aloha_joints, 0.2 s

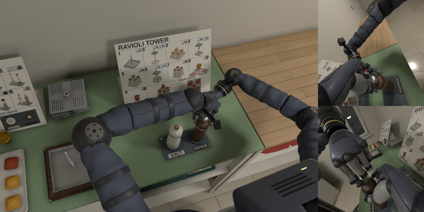R joints 64 45 -72 80 142 -79 -18, 453 -119 142, -79 41 -45, 46 89 0, 31, tips 15 15 124, 15 76 125, 6 45 62, -10 43 56, -22 42 51. L joints 106 14 -103 102 94 -43 17, 448 -117 185, -1 0 -100, -30 95 1, 7, tips 7 -32 124, 23 -63 126, 7 -44 69, -10 -42 62, -22 -40 56. Torso joints 710. Base. Camera 98 266 1015, 46 -24 -85, -35 -93 7
[1.853, 0.250, -1.795, 1.776, 1.644, -0.747, 0.294, 0.07, 0.007, -0.032, 0.124, 0.023, -0.063, 0.126, 0.007, -0.044, 0.069, -0.010, -0.042, 0.062, -0.022, -0.040, 0.056, 1.116, 0.784, -1.264, 1.389, 2.473, -1.375, -0.308, 0.32, 0.015, 0.015, 0.124, 0.015, 0.076, 0.125, 0.006, 0.045, 0.062, -0.010, 0.043, 0.056, -0.022, 0.042, 0.051, 0.710, 0.000, 0.000, 0.000]

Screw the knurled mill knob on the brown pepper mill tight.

[1.852, 0.250, -1.795, 1.775, 1.645, -0.747, 0.292, 0.00, 0.009, -0.048, 0.122, 0.023, -0.047, 0.121, 0.007, -0.045, 0.068, -0.010, -0.042, 0.062, -0.021, -0.040, 0.055, 1.115, 0.784, -1.264, 1.389, 2.474, -1.376, -0.309, 0.16, 0.015, 0.034, 0.121, 0.017, 0.058, 0.121, 0.006, 0.045, 0.063, -0.010, 0.043, 0.056, -0.021, 0.041, 0.051, 0.710, 0.000, 0.000, 0.000]
